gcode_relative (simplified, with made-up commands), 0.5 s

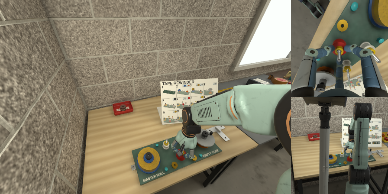R 364 -1 55, -1 0 -100, 93 38 -1, 30, tips 0 -23 147, 20 11 146, -20 11 146. Base. Camera 66 205 619, 81 -5 -58, -6 -100 0

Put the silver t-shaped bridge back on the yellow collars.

G91 G1 X13.9 Y-25.4 Z72.9 A0.0 B0.0 C7.4 S29.7
